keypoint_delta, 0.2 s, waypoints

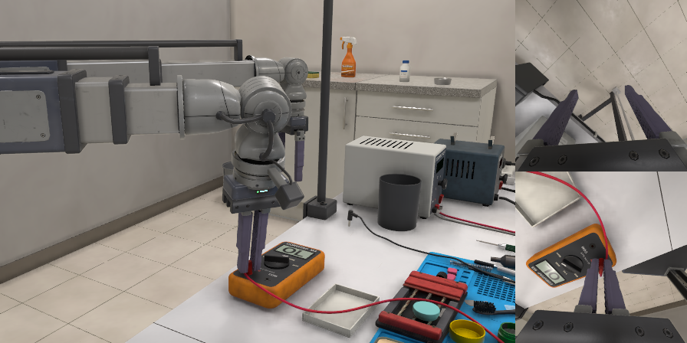R -13 323 658, -8 98 17, -91 -1 -40, 8. L 76 327 1158, 0 100 0, -41 0 91, 80. Camera 376, 0 27 96, 100 0 0

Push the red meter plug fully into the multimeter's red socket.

R499502500494500496508500503 L501502500
